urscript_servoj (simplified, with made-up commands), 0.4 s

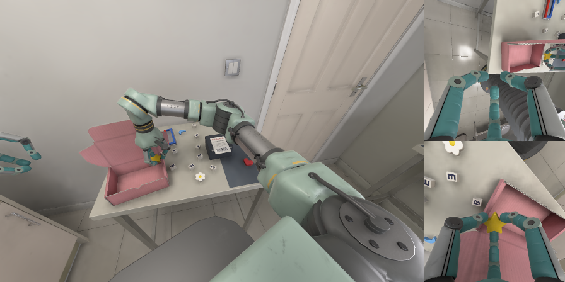R joints 84 17 -76 84 -142 127 121, 541 -57 978, -1 0 -100, 17 99 0, 29, tips 0 -21 146, 17 10 146, -23 13 147. L joints 103 40 -93 59 -99 111 -85, 607 272 1092, 0 -39 -92, 33 -87 37, 25, tips 0 21 147, 18 -10 146, -18 -10 146. Torso joints 372. Base. Camera 99 -43 1413, 63 -40 -67, -53 -85 0
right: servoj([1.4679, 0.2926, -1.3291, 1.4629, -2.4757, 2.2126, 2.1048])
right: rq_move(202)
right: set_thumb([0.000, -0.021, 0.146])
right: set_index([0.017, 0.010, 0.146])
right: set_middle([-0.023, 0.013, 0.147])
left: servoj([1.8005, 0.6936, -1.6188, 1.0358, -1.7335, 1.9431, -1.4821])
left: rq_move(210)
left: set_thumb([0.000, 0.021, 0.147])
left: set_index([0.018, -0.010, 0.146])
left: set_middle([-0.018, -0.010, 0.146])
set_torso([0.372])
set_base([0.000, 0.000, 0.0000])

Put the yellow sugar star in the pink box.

right: servoj([1.4922, -0.0521, -1.3532, 1.0771, -2.4900, 2.1332, 2.0934])
right: rq_move(230)
right: set_thumb([-0.001, -0.016, 0.144])
right: set_index([0.009, 0.010, 0.143])
right: set_middle([-0.009, 0.005, 0.141])
left: servoj([1.8030, 0.6929, -1.6190, 1.0366, -1.7336, 1.9449, -1.4810])
left: rq_move(209)
left: set_thumb([0.000, 0.021, 0.146])
set_base([0.000, 0.000, -0.0004])
